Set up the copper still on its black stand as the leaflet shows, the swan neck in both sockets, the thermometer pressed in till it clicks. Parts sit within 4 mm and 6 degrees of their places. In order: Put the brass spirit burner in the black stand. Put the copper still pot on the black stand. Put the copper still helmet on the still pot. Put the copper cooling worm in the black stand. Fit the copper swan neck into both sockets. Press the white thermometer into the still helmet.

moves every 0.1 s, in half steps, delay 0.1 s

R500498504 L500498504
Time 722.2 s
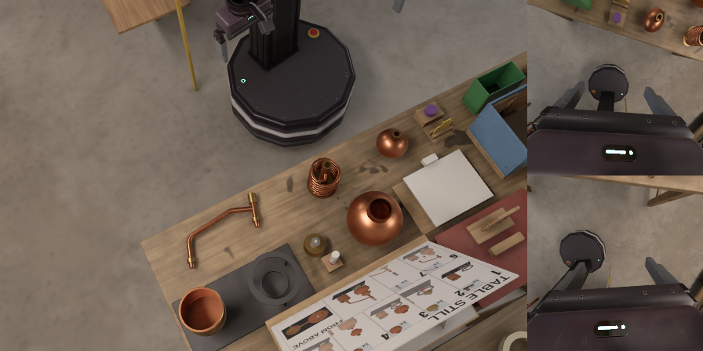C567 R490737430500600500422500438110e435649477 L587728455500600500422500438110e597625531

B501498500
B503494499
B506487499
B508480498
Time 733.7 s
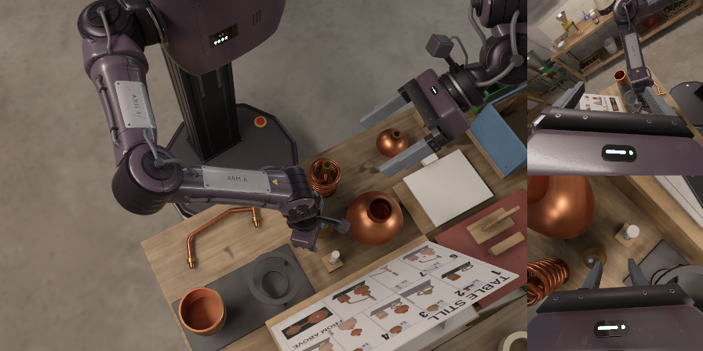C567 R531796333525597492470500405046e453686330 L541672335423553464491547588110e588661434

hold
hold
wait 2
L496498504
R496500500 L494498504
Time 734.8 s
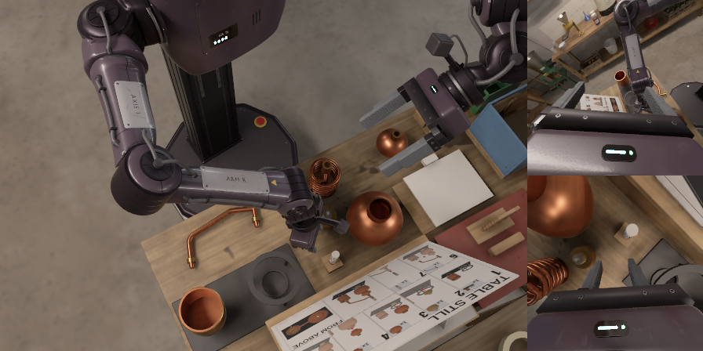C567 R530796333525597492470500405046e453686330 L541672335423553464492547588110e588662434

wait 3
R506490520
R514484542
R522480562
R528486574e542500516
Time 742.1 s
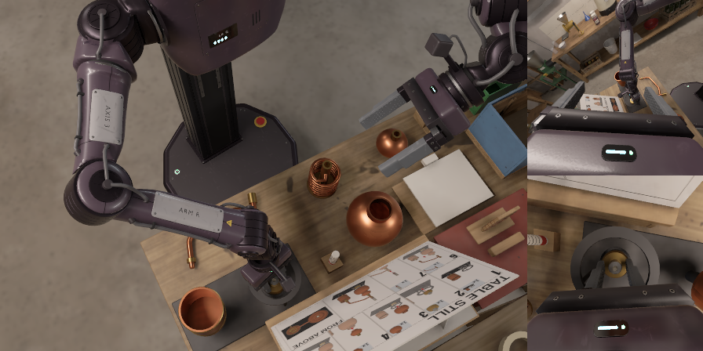C567 R506802309518597481426500432038e432692326 L541672335423553464492547588110e589662434

R498454506
R506432510500498498500e494464498
R518424520500494498540
R540430534500488500540
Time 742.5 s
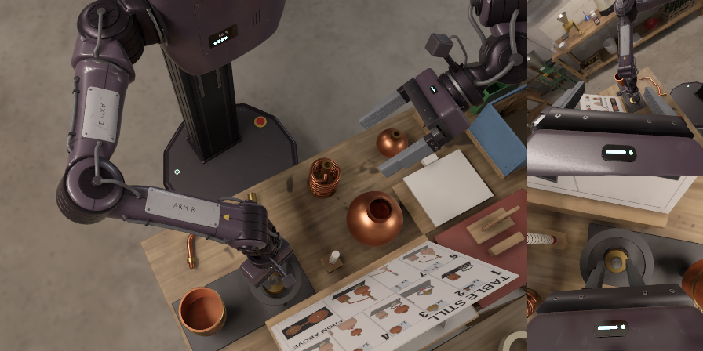C567 R506794310518596481427500432038e430687326 L541672335423553464492547588110e588662434

R562444546500484500540
R578462554500480500540e568482506
R586476555498478498528
R590480557498478498500
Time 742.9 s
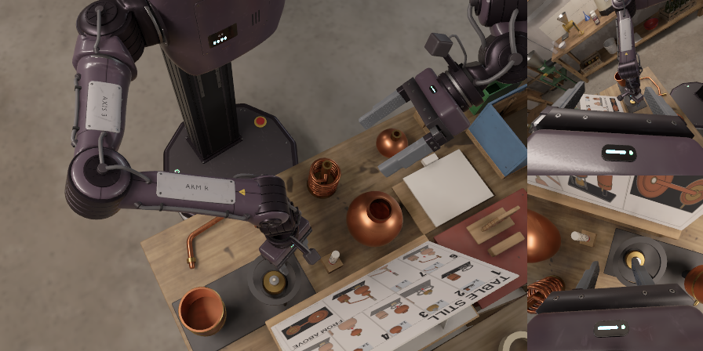C567 R519781319521596483435501424066e438681327 L541672335423553464492547588110e588662434

R588480557500478498500
R586482559500478498500e578496522
R586482557498478498500e580494528
R588480557498478498500e576498532
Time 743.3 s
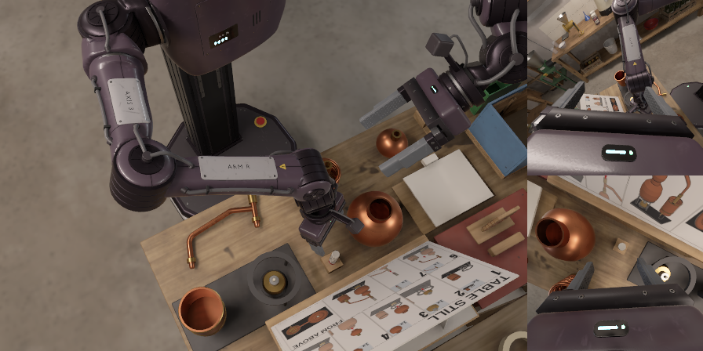C567 R539777332525596486449501414080e454681330 L541672335423553464492547588110e588662434

R586482557498478496500e574500536
R584490553498480496500
R576498546498482498500
R550514530500488498500
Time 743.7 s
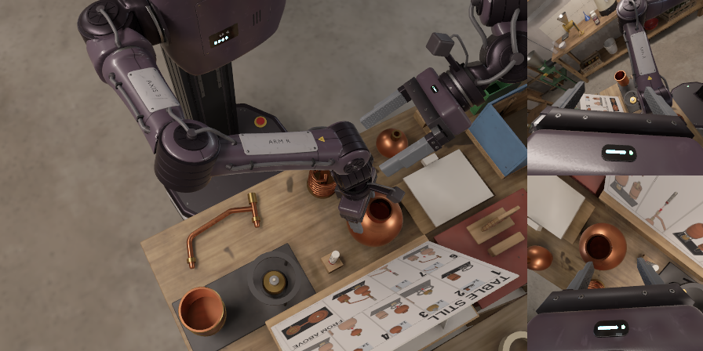C567 R559774344529595489464500407080e471680338 L541672335423553464492547588110e588662434

R526524512500494498500
R508518502
hold
hold
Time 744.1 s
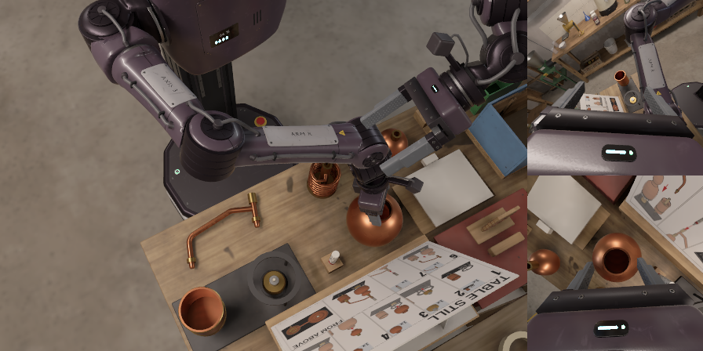C567 R567778348530595491470500405080e478684343 L541672335423553464492547588110e588662434

R496498500
hold
hold
hold
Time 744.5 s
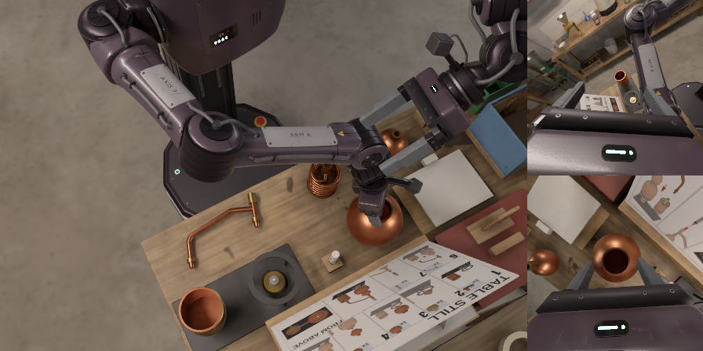C567 R567778348530595491470500405080e478684343 L541672335423553464492547588110e588662434

hold
R496498500
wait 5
R498514500
R502528498
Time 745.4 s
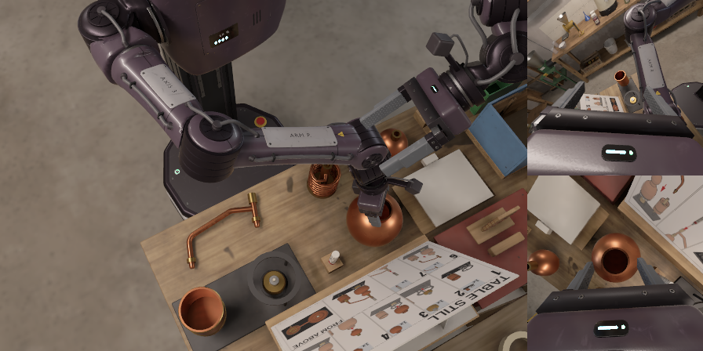C567 R567778347530595491470500405080e478684343 L541672335423553464492547588110e588662434

R502532500
R502526500
R500516500
hold
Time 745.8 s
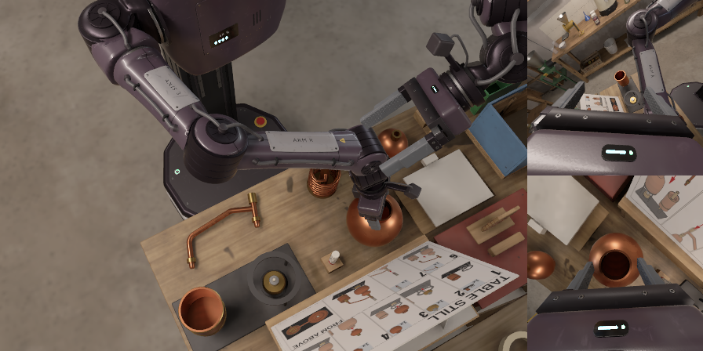C567 R568784347530595491470500405080e479688344 L541672335423553464492547588110e588662434

R496498500500500500500
R496496500500500500460
R498496500500500500460
R498498500500500500460
hold
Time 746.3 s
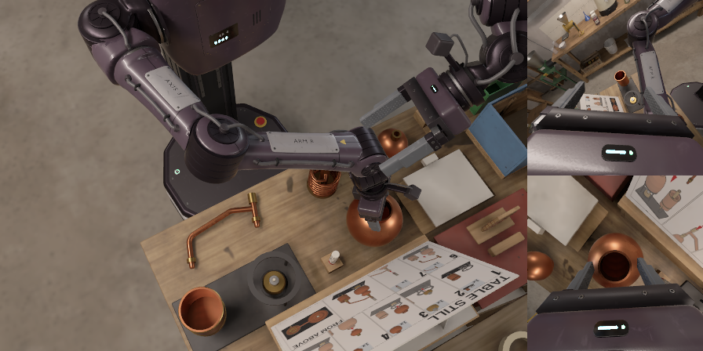C567 R568785347530595491470500405080e480689344 L541672335423553464492547588110e588662434

hold
R496498502500500500460
R496498502500500500490
R496498502500500500490
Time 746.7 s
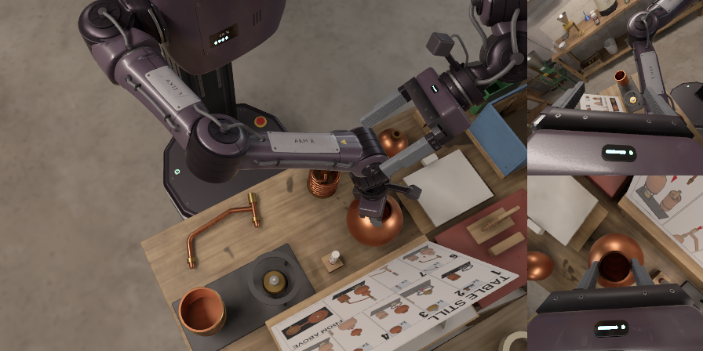C567 R568786347530595491470500405058e480689344 L541672335423553464492547588110e588662434

R496498502500500500490
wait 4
R492476500e500484500 Le496496494
R486454500e492468494
R462434496
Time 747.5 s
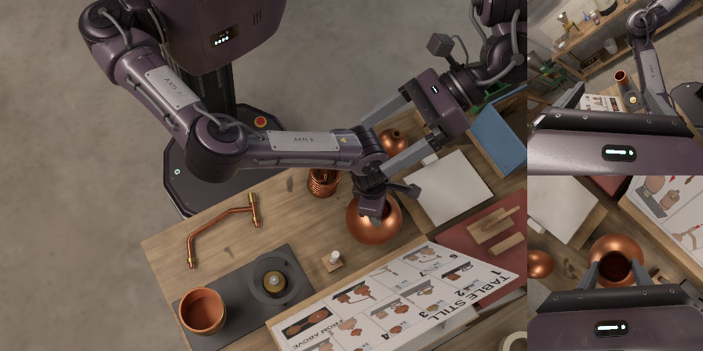C567 R567783347529595491470500405058e479687344 L541672335423553464492547588110e588662434

R432426494
R416424491
R408430491
R408436485e412458469
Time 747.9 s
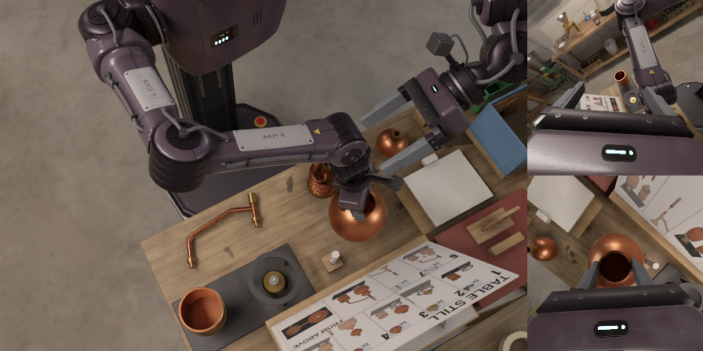C567 R555770346529595491470500405058e467677336 L541672335423553464492547588110e588662434

R408440479e412460477
R408446469e406470481
R408456457e400484485
R412470443e402492491
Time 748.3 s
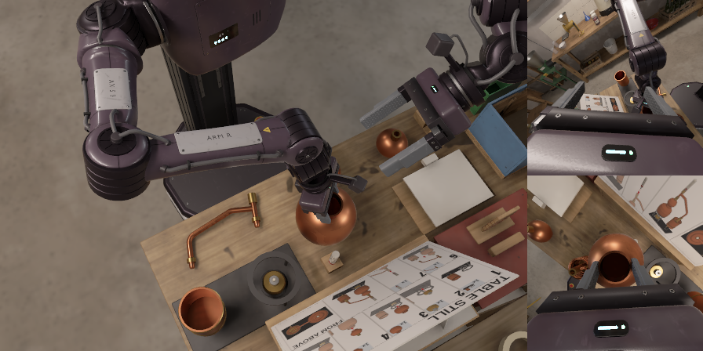C567 R535757341529595491470500405058e446669330 L541672335423553464492547588110e589662434

R416480431e408500497
R424492420e420506500
R431504416e432512502
R441514418e450516502
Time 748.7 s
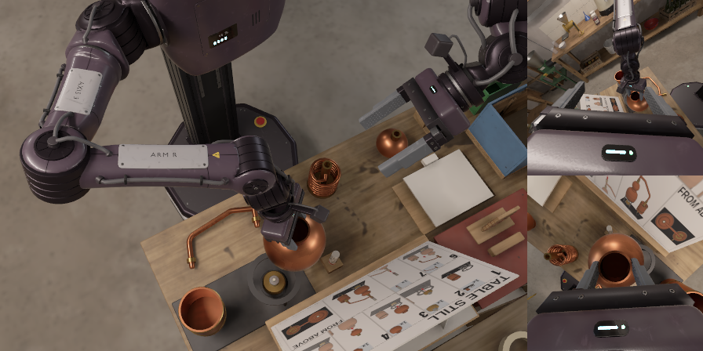C567 R515754323529595491470500404058e425669329 L541672335423553464492547588110e588662434

R450524428e466516502
R468532454
R486532482
R496518498
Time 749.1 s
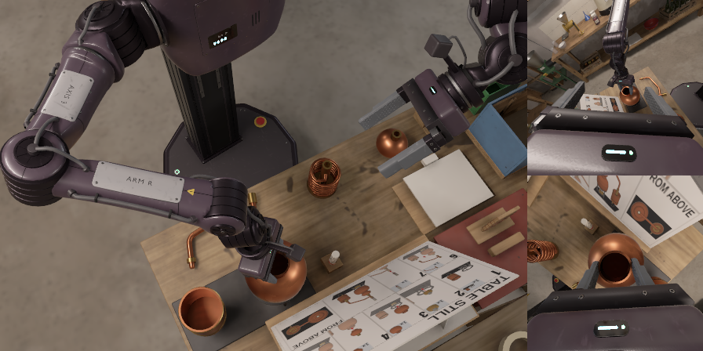C567 R506761310529595491470501405058e415672330 L540672335423553464492547588110e588662434

R500502502
hold
hold
hold
hold
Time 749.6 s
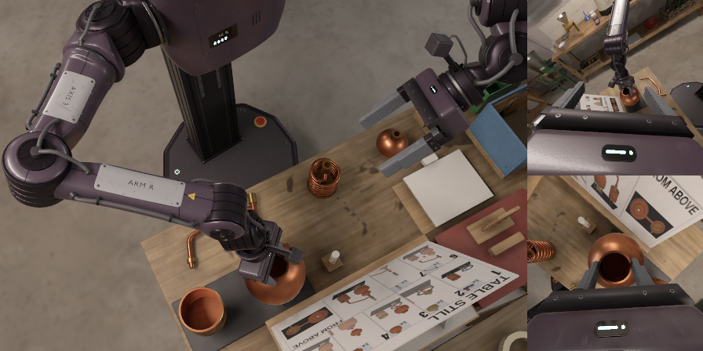C567 R506763309529595491470500405058e415674329 L541672335423553464492547588110e588662434

R500496504
R502494506
hold
hold
hold
